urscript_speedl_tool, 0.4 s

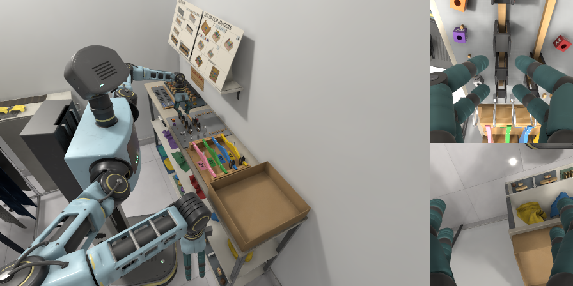R -20 659 245, 0 100 0, -20 0 98, 112, tips 19 -66 131, 19 66 131, -19 66 131, -19 -66 131. L -151 780 1138, 12 96 -24, 89 0 46, 26, tips 19 22 131, 19 -21 131, -19 -21 131, -19 21 131. Base. Camera 874, 5 67 74, 100 -7 0

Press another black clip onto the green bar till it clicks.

speedl(in_tool([0.000, 0.000, 0.000, 0.00, 0.00, 0.00]), a=5) # right
rq_move(0) # right
set_thumb([0.000, 0.000, 0.000]) # right
set_index([0.000, 0.000, 0.000]) # right
set_middle([0.000, 0.000, 0.000]) # right
set_ring([0.000, 0.000, 0.000]) # right
speedl(in_tool([0.000, 0.000, 0.003, 0.00, 0.00, 0.00]), a=5) # left
rq_move(194) # left
set_thumb([0.000, 0.000, 0.000]) # left
set_index([0.000, 0.000, 0.000]) # left
set_middle([0.000, 0.000, 0.000]) # left
set_ring([0.000, 0.000, 0.000]) # left
set_base([0.000, 0.000, 0.000])
